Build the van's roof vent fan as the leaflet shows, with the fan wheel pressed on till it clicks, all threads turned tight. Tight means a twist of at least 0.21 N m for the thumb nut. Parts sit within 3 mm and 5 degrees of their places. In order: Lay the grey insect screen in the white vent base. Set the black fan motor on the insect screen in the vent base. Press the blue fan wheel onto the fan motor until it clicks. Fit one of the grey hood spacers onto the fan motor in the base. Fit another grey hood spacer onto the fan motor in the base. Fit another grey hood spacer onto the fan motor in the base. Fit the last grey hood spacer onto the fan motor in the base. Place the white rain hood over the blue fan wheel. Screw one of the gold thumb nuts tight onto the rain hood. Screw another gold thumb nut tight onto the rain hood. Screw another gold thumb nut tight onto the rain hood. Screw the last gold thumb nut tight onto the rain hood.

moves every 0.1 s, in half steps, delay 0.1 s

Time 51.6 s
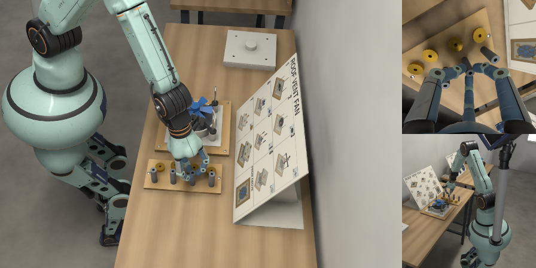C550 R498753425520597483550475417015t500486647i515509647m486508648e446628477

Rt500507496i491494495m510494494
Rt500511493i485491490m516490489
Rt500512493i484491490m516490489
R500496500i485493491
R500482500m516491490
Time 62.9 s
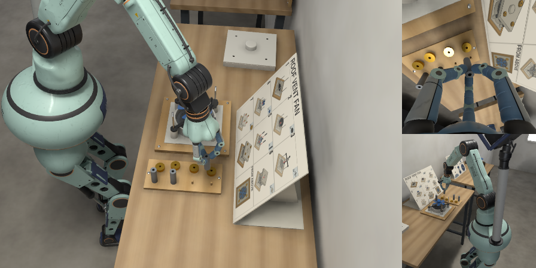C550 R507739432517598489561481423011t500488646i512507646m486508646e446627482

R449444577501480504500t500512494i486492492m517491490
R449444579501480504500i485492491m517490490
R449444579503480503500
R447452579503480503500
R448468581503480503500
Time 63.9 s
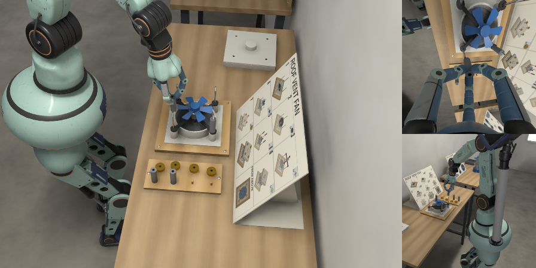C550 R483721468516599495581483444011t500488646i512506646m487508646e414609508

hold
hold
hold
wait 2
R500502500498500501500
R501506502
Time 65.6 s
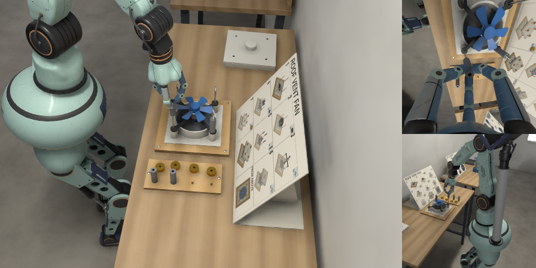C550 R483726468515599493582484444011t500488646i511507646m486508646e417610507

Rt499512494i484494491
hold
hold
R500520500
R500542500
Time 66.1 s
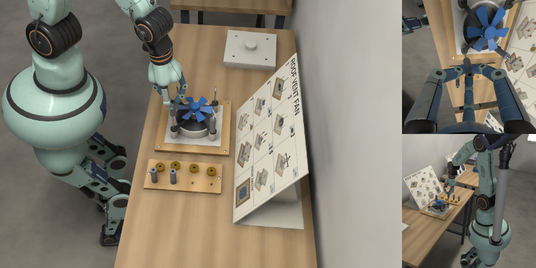C550 R483727468515599493582484444011t500488646i511507646m486508646e417610507

R500556500
R500560500
R498548501
R498530501
R499514503
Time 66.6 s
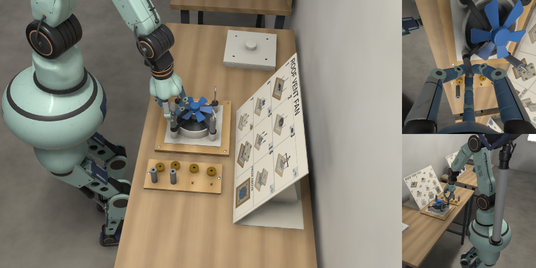C550 R483740468515599493582484444011t500488646i511507646m486508646e426613502

R501504502
R500500500
hold
Rt499509496i488495494m514493493
Rt500503499i496498498m505497498
Rt500499500i501501500m499500500
Rt500497500i503502500m497501500
Rt500495500i504502500m496502500
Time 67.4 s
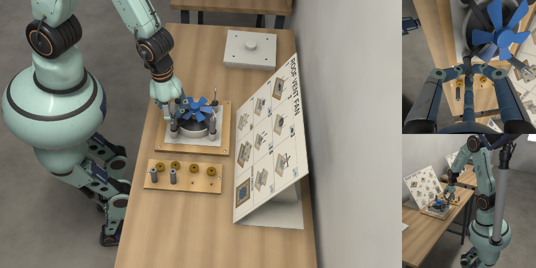C550 R483742468515599493582484444014t500486647i512508647m485508647e428613501

Rt500489500i509505500m492505500
Rt500491500i507504500m494504500
Rm497502500
Ri502501500
Rm501500500
R500498500
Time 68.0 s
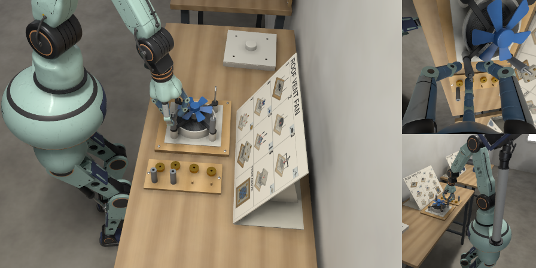C550 R483742468515599493582484444032t500476647i521512647m478512647e428613501

R500482500
R501466497
R498456494499502498500
R493456485499506496500
R485472465497516490500
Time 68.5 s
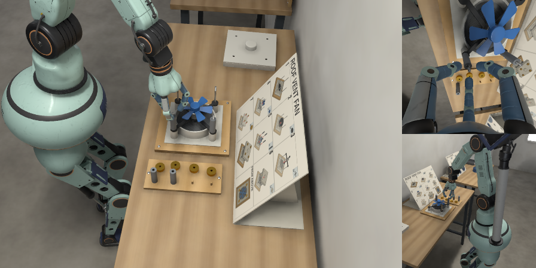C550 R482735467516598492581483444032t500476647i521513647m479512647e423611504

R474492445496524487500
R468504432496530487500
R466510427494532489500
R467512422495534491500
R468514424496534493500
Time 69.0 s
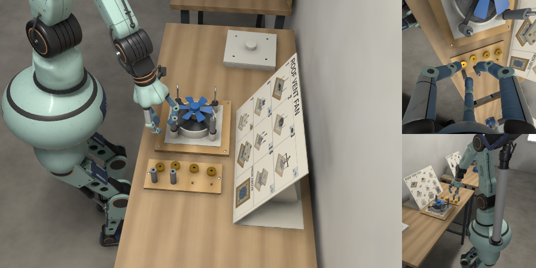C550 R475733450524596484562472426032t500476647i521512647m479512647e419610503

R466514425496534495500
R468514430496530495500
R476512445497524497500
R484508463497516499500
R493504483497508499500
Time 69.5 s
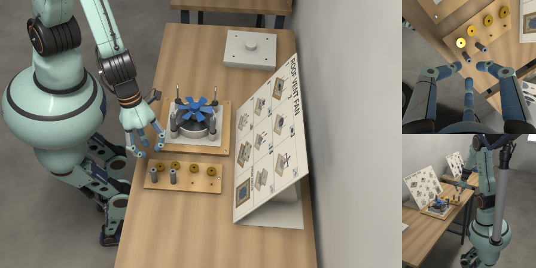C550 R468737432523594476538469413032t500476647i521512647m479512647e422612495

R496500495
hold
hold
hold
R506514494506502505500
R513528488509502510500
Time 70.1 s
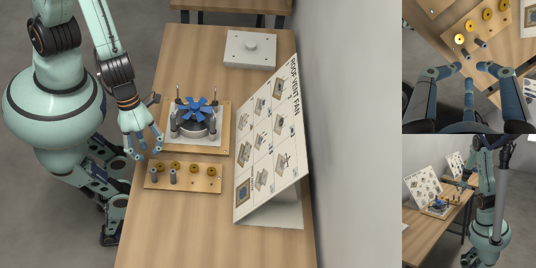C550 R467737431523594475536468413032t500476647i521512647m479512647e422612494

R517542482512500513500
R517550480514500512500
R512548486511500507500
R505540494
R500532500500500500500
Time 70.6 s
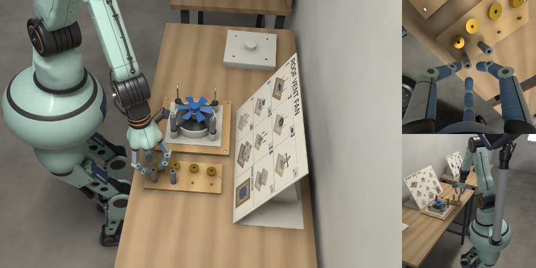C550 R471748427514598485538481409032t500476647i521512647m479512647e432619481

R501526502
R500514500
R500504500
hold
hold
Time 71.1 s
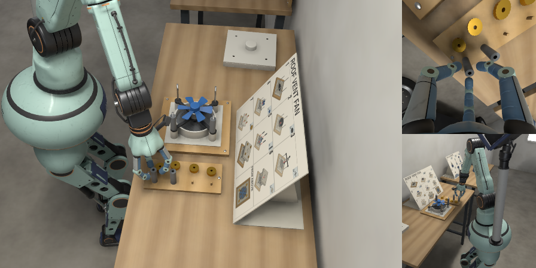C550 R471753427514598485538481409032t500476647i521512647m479512647e435622478

hold
Rt500505500i496497500m505497500
hold
Rt500505500i496497500m505497500
Rt500505500i496497500m505497500
Rt500505500i496498500m505497500
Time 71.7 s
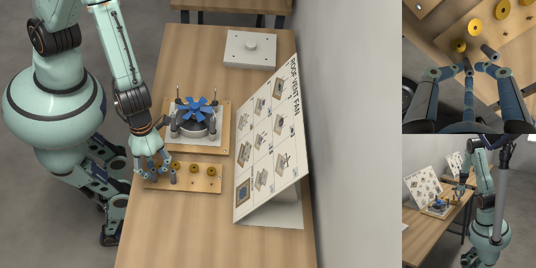C550 R471753427514598485538481409023t500480647i517510647m483510647e435622478

Rt500505500i496498500m505497500
Rt500505500i495498500m505497500
Rt500502499i497498499m504498498
Rt500506496i491495495m510494494
Rt500511494i485491491m516491490
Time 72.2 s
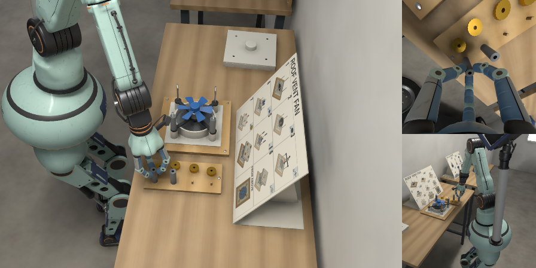C550 R471753427514598485538481410014t500485647i514508648m487508648e435622478

R500490500t500513493i484491490m516490489
R500472500
R503456510500498500500
R508442531501492502500m515491491
R510436553501488502500
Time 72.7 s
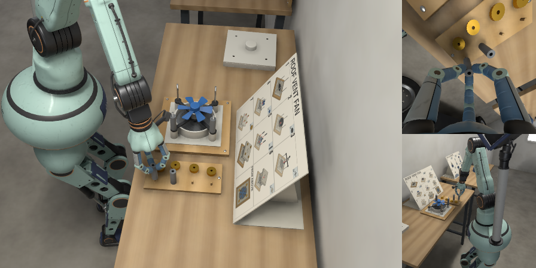C550 R471748428514598485538481410011t500486646i512507646m489507646e432619482

R513434569501484502500
R516434579503482501500
R519434582503480501500
R518436583503480501500
R518438583503480501500i486491491m514490491
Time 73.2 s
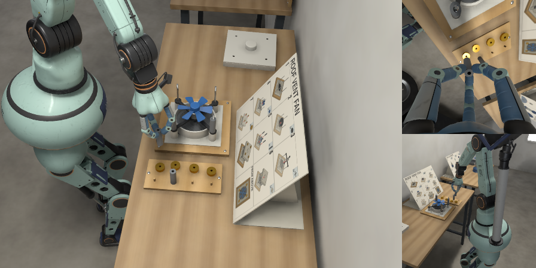C550 R475730447515598487552481417011t500486646i512507646m489507646e420611500

R520452590503478501500
R522478598503476501500
R522494604503476501500
R522500604503476501500
R522502604503476501500
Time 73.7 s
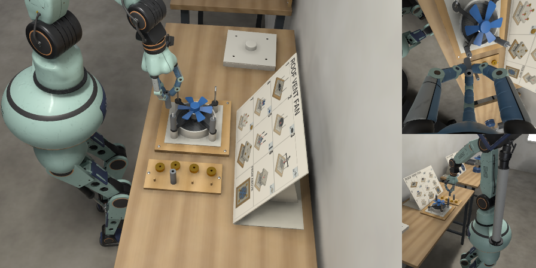C550 R480720472516598491568482429011t500486646i512507646m489507646e408608512

R523502600504476501500
R519504582504480501500
R514508557503486501500
R506510534m513489491
R502506514
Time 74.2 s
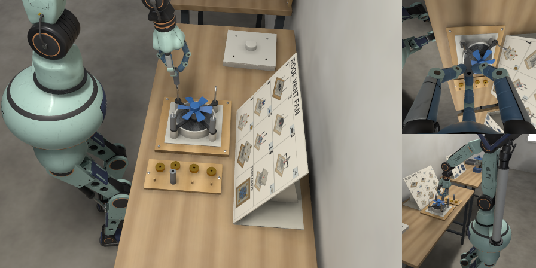C550 R484721496516599494581484443011t500486646i512507646m489507646e406608512

R501502504502498499500
hold
hold
hold
hold
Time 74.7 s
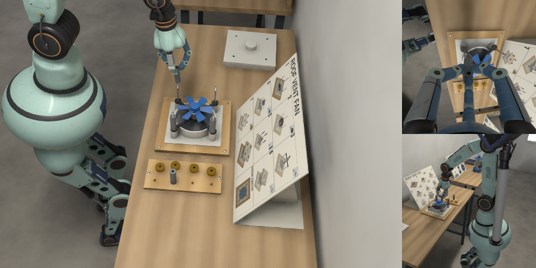C550 R485721498516599496582484444011t500485646i512507646m489506646e407608512

Ri487492492
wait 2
R501502497501500502500
R501504497504500507500
R503508497505500509500
R503510497505500509500
R502510499504500507500
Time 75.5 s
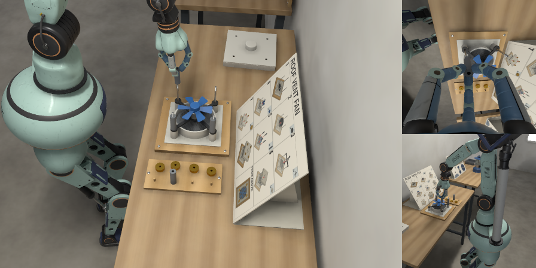C550 R485723497511599498582490444011t500485646i512507646m489506646e410608512

R500510500501500504500
R500512500t500513493i488491492
R500512500
R500510500
R500510500
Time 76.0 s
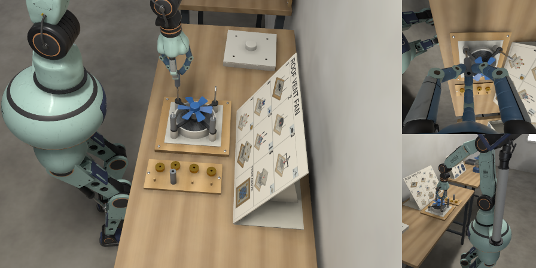C550 R485726497508600499582493444011t500485646i513506645m489506646e414609511

R500508500
hold
hold
hold
R498520501
R498544501
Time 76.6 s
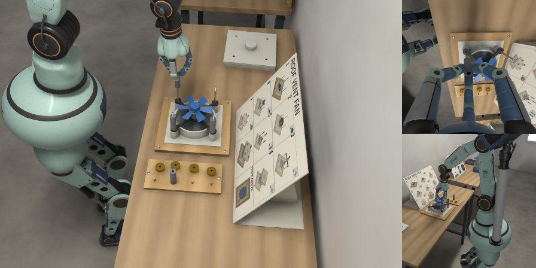C550 R485727497509600499582493444011t500485646i513506645m489506646e415609511

R502556499
R500558500
R500546500
R498530501t500514493i488492493m512489492
R498514501
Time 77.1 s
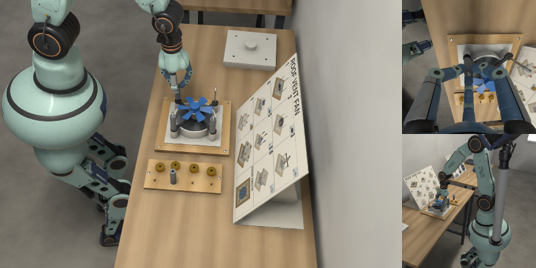C550 R485740497508600499582493444011t500485646i513506645m489506646e426612509

hold
hold
Rt500511495i491494495m510492494
Rt500504498i497498498m503497498
Rt500499500i501500500m499500500
Rt500497500i503501500m497502500
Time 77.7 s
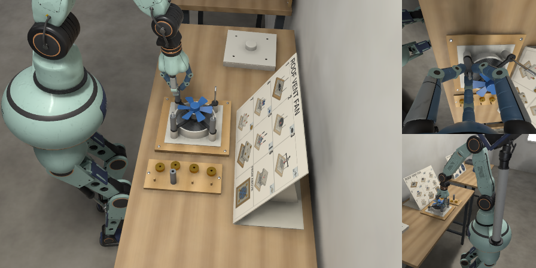C550 R485742497508600499582493444012t500485646i513506646m488506646e427612509

Rt500495500i504502500m496502500
Rt500492500i508505501m491506500
Rt500494500i506504501m493505500
hold
R500498500
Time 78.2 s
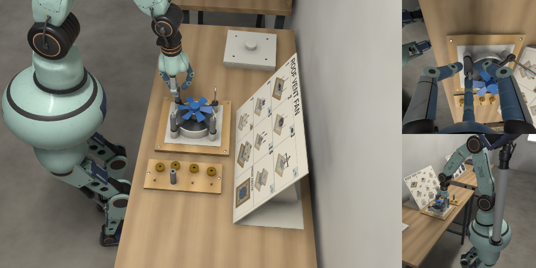C550 R485742497509600499582492444029t500477647i520510646m481510646e427612509

R500484500i500501500
R500466500
R500454500
R500450494500502500500
R498458467498508494500
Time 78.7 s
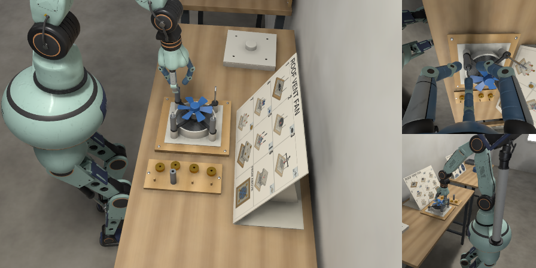C550 R485736497509600499582492444032t500476647i521512647m479512646e421611510

R495474437494514487500
R492488414491518484500
R492496402490520482500
R491502398490522482500
R492506395491522484500
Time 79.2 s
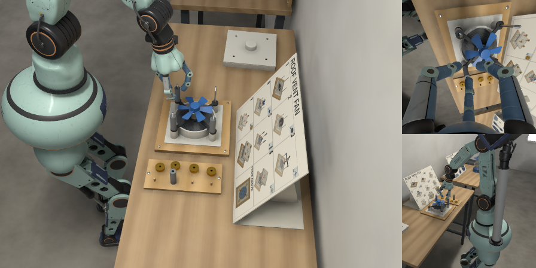C550 R484729479520598493573480434032t500476647i521512647m479512646e414609510

R493510397491522486500
R492514395493522490500
R490518396494522494500
R494522399495520497500
R492524402496520499500
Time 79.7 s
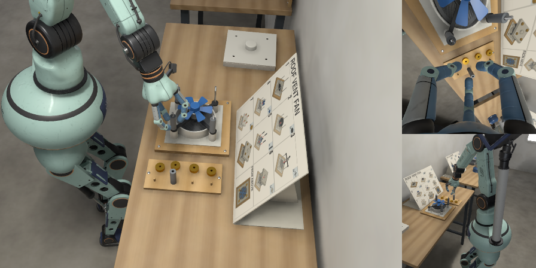C550 R483731451528594482555469423032t500476647i521512647m479512646e420611502

R494524408498520501500
R495520430498514501500
R496516453498510501500
R499508475
hold
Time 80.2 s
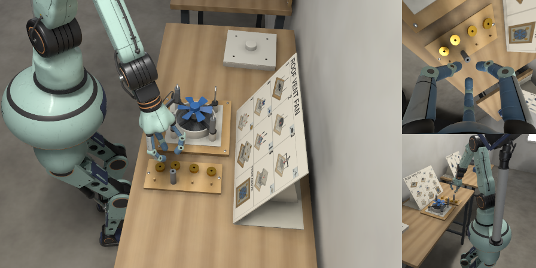C550 R482737429525594477543468416032t500476647i521512647m479512646e428615490

hold
hold
hold
R505514496501500504500
R510530491504502507500
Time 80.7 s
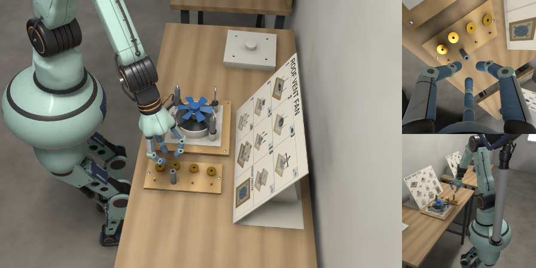C550 R482737428525594477542468415032t500476647i521512647m479512646e429616489

R513544488507502508500
R515550487507500508500
R508546493506500505500
R501536497
R500528500
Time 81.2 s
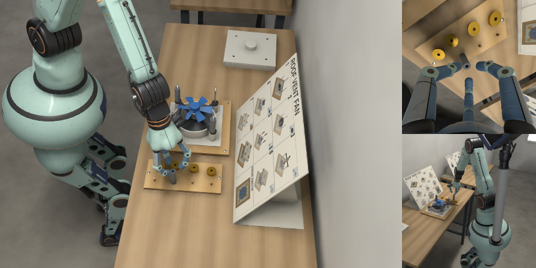C550 R484748426518597482544475414032t500476647i521512647m479512646e437622481

R500524500
R500516500
hold
hold
hold
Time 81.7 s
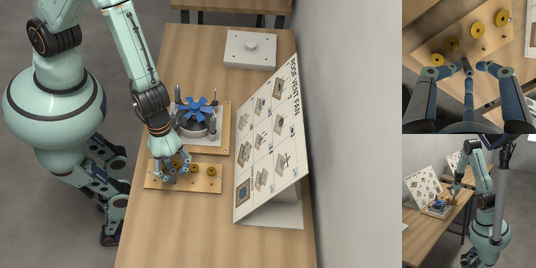C550 R484753426519597482544475414032t500476647i521512647m479512646e440624478

hold
Rt500505500i496498500m504498500
hold
Rt500505500i496498500m504498500
R500498500t500505500i495497500m504498500
Rt500505500m504498500
